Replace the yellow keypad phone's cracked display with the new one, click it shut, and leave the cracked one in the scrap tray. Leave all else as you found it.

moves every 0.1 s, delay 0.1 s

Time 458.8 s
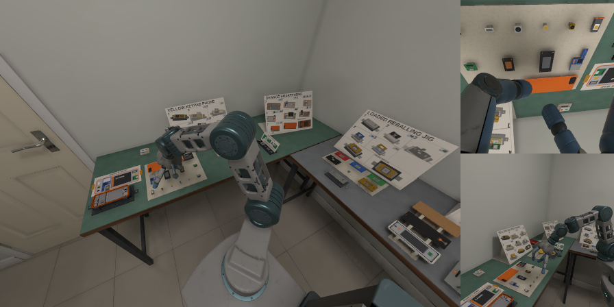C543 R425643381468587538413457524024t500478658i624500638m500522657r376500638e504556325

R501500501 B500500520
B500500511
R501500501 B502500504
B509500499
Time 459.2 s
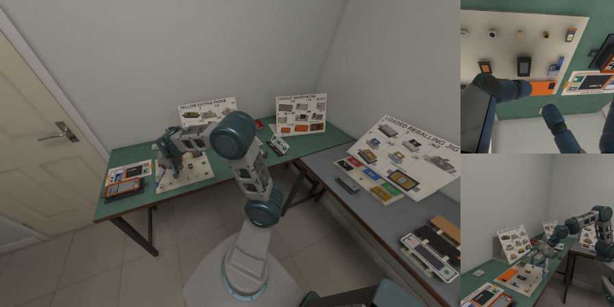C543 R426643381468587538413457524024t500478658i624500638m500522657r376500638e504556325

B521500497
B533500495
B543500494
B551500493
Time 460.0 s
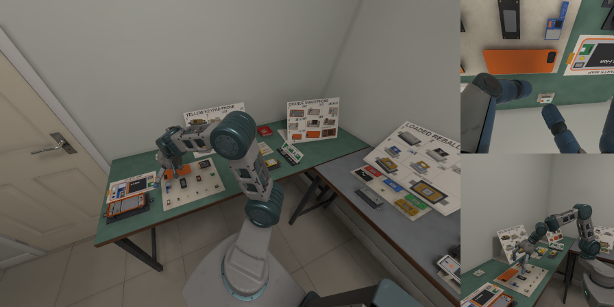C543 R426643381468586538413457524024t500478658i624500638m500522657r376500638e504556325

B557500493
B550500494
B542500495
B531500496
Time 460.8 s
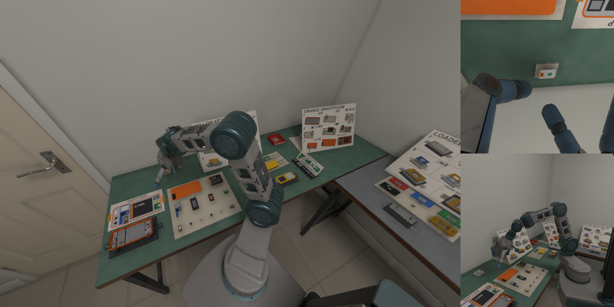C543 R426643381468587538413457524024t500478658i624500638m500522657r376500638e504556325

hold
hold
hold
hold
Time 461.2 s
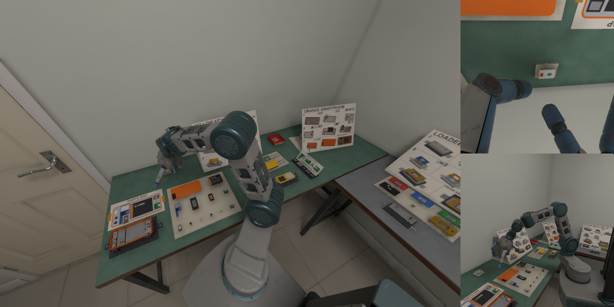C543 R426643381468587538413457524024t500478658i624500638m500522657r376500638e504556325

hold
hold
R495502504
R490504509499501499500
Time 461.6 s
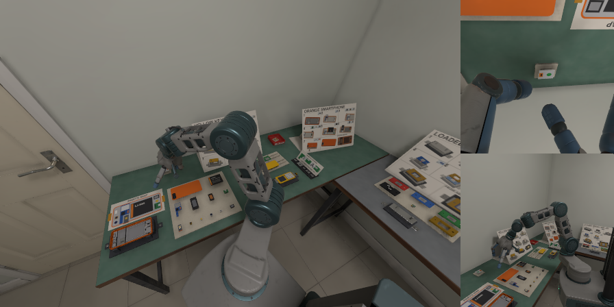C543 R426643381468586538413457524024t500478658i624500638m500522657r376500638e504556325

R487506513495502497500
R486507514490504495500
R487507513488506493500
R487507512487507492500
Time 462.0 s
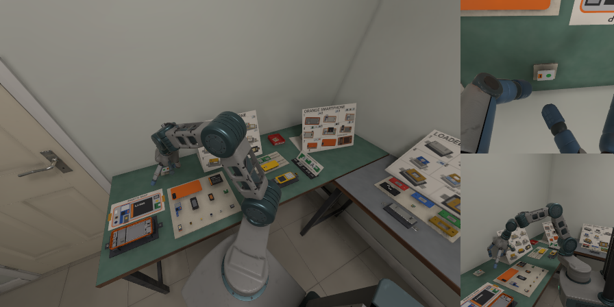C543 R421645386473590533412462530024t500478658i624500638m500522657r376500638e496559331

R488506511487507492500
R490506511487508492500
R490506510487509492500
R489507510488510492500
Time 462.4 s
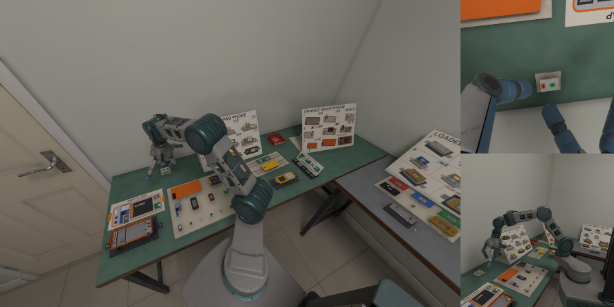C543 R416648390487598516413481546024t500478658i624500638m500522657r376500638e483566340

R488509511490512493500
R488511512492514494500
R488512512495515497500
R488513512498517499500
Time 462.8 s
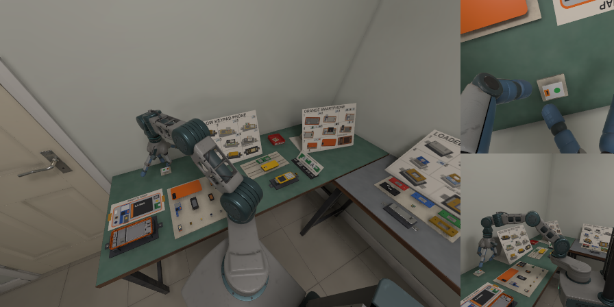C543 R412651394498600503420497560024t500478658i624500638m500522657r376500638e469576350

R488514512500518500500
R488515511501517500500
R488516511501517500500
R488517511501517500500
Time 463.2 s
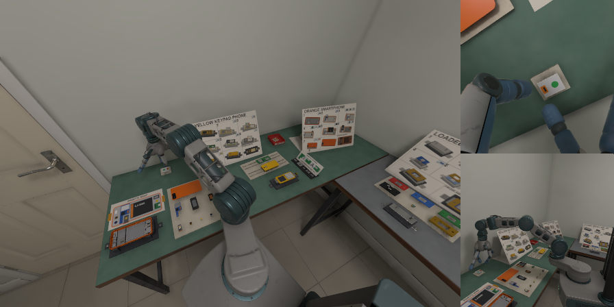C543 R407658400500600499440501580024t500478658i624500638m500522657r376500638e461583354

R490521510501514500500
R491524508501510501500
R495520505500506501500
R498514502
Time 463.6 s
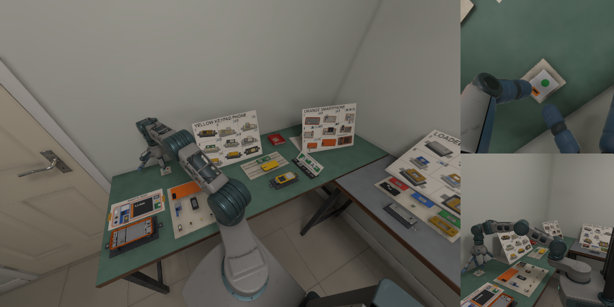C543 R402667404501600500459500591024t500478658i624500638m500522657r376500638e455591356

R500507501
hold
R500500500
hold
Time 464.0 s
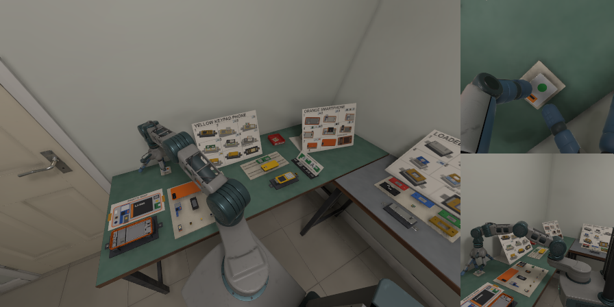C543 R402671404500600500460500592024t500478658i624500638m500522657r376500638e454593357

hold
R500503500e500505502
R499506501
R499507501
R499508501
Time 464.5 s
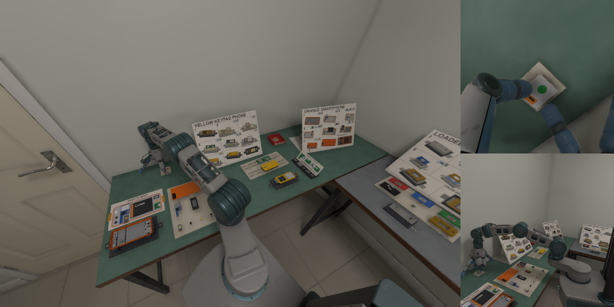C543 R402672404500600500460500592024t500478658i624500638m500522657r376500638e454594357

R500508500
R501507501
hold
R500501500
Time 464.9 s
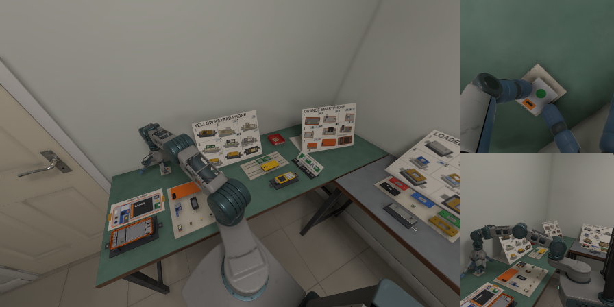C543 R401675405500600500460500592024t500478658i624500638m500522657r376500638e454596358

Rt500506500
Rt500503498i499500501m500496498r501500501
Rt500506497i493500506m500491496r506500505
Rm500490497r507500506
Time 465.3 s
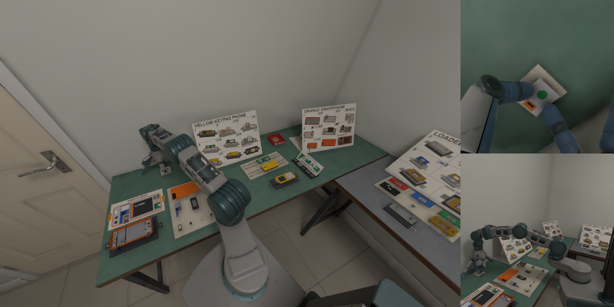C543 R401675405500600500460500592020t500482657i624500638m500520657r376500638e454596358

Ri493500506r507500506
Ri493500505r507500505
Ri493500505r507500505
Ri493500505r507500505
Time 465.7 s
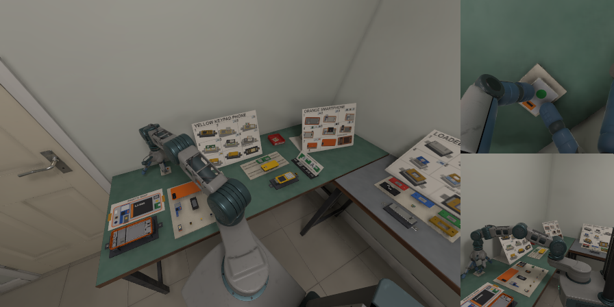C543 R401675405500600500460500592016t500482656i615500646m500517657r385500646e454596358

Ri493500505r507500505
Ri493500505r507500505
R500497500
R500491500i498500501
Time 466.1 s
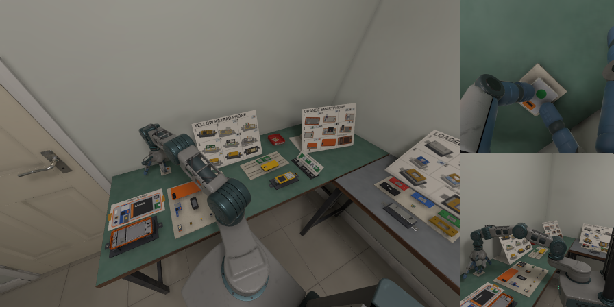C543 R401675405500600500460500592016t500482656i606500652m500517657r393500651e454596358

R500480500i501500499
R503473498501500500500i501500499m500495497r499500499
R516472491502499501500i499500500
R532474483504500503500
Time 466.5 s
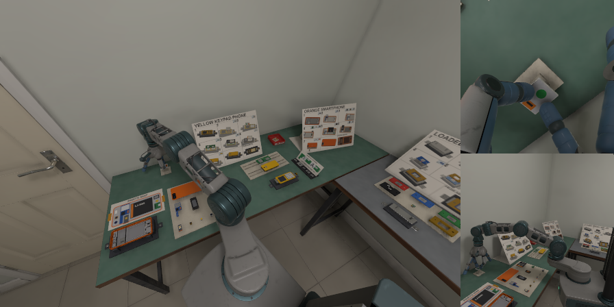C543 R403667404500600501460499592016t500482656i606500652m500517657r395500652e455592356

R544479478507500506500i497500502r502500501e559451477
R548486474509500507500
R550490473510500507500
R550492472510500507500i499500500r503500501
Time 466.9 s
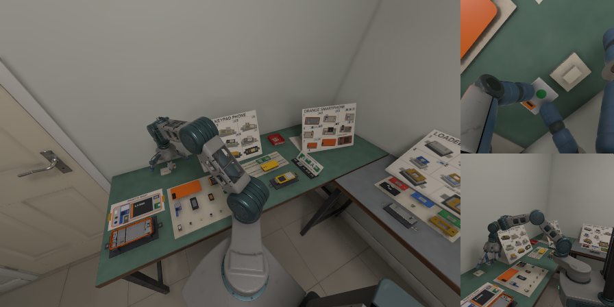C543 R420659395491599513461484591016t500482656i603500653m500517656r396500653e477572347

R551493473509500506500
R551494474508500504500
R551495476508500503500
R551495477508500502500
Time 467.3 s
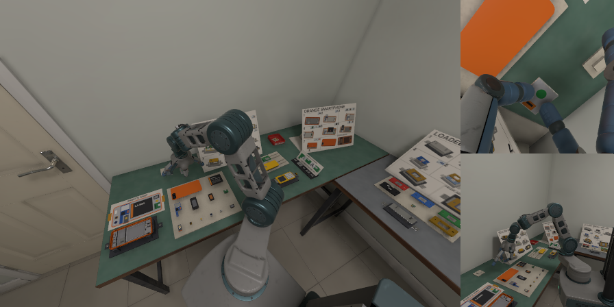C543 R442655384482594528463468587016t500482656i602500653m500517656r398500653e502558332

R552496478507501500500
R552497480506501499500
R553498482505501497500
R554498483503501496500
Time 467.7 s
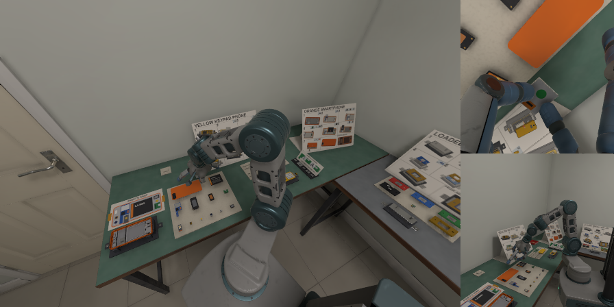C543 R462654376481591537464458583016t500482656i602500653m500517656r398500653e522552319

R553500485501501495500
R553501487499502493500e531499477
R554501489498502492500e526500476
R555501490497502492500e523500476
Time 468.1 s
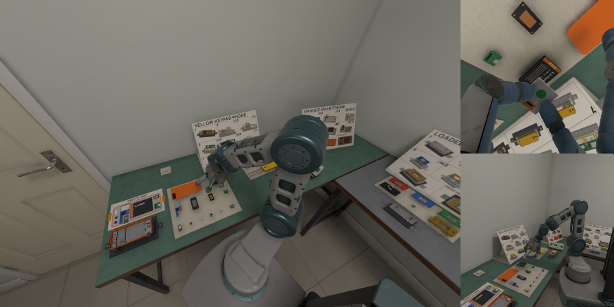C543 R488653369489591540463459583016t500482656i602500653m500517656r398500653e538550308

R554502494497501493500e520500477
R554502496497501493500e516500478
R555502497496502493500e513500482
R555503500495502494500e510501487
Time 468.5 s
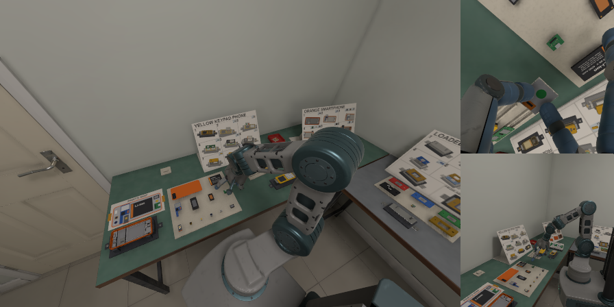C543 R509654366498593537460465585016t500482656i602500653m500517656r398500653e546550298

R555504505495501494500e507501492
R556504507495501495500e505501498
R555505509493501496500e504502505
R554505511492501498500
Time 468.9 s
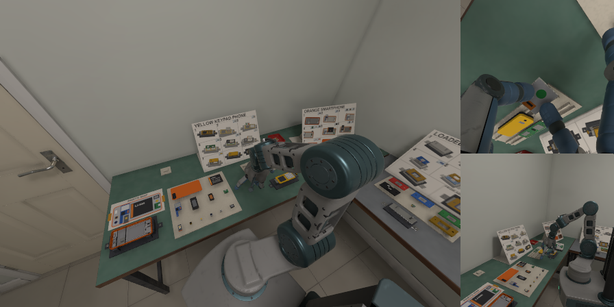C543 R536656368506595529459476588016t500482656i602500653m500517656r398500653e550550294

R553506515491501499500
R552507518490501501500
R551508520488501503500
R549509521488501504500
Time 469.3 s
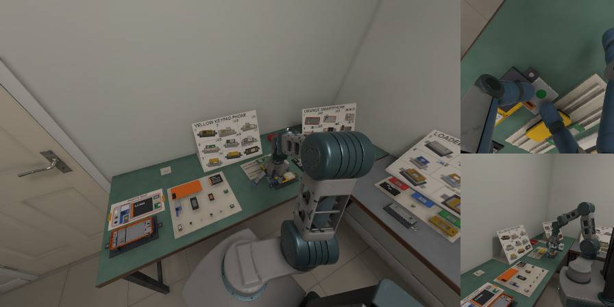C543 R556658373507598517459487591016t500482656i602500653m500517656r398500653e553553303

R544511521490500504500
R536513519493500503500
R523514512496501501500
R510513505
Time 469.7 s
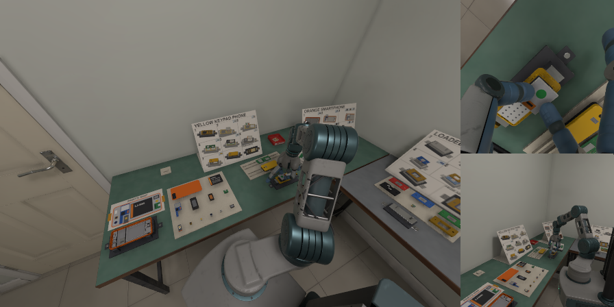C543 R576664382500600500460500592016t500482656i602500653m500517656r398500653e561560320

R502507501501500499500
R500502500
hold
hold
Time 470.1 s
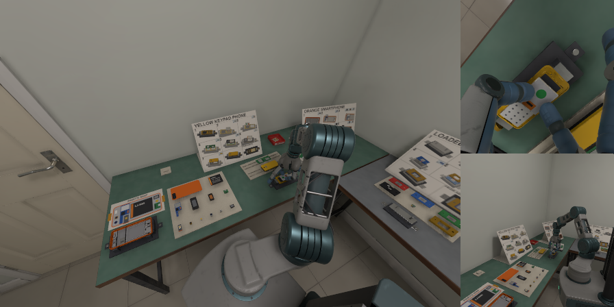C543 R578667382500600500460500592016t500482656i602500653m500517656r398500653e563562324

R496500501
R494500502
R495501502500499500500
R497503501
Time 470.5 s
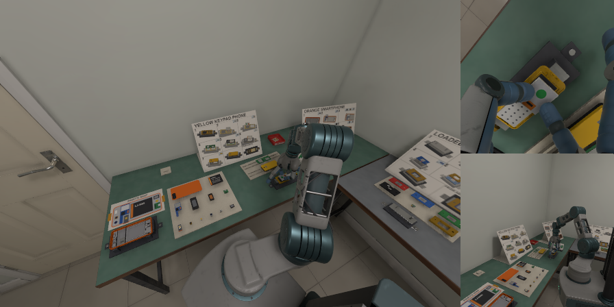C543 R576667383500600500460500592016t500482656i602500653m500517656r398500653e562562324

hold
hold
hold
R500503500
R500506500
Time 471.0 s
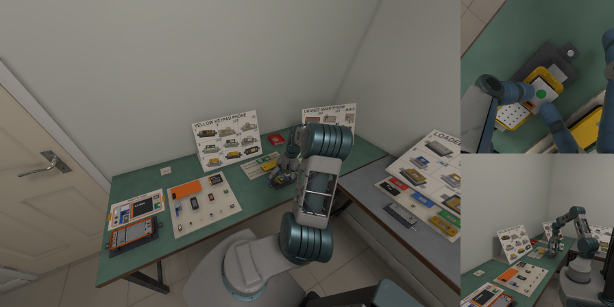C543 R576667383500600500460500591016t500482656i602500653m500517656r398500653e562562325

R500507500
R500505500
R500504500
R500503500
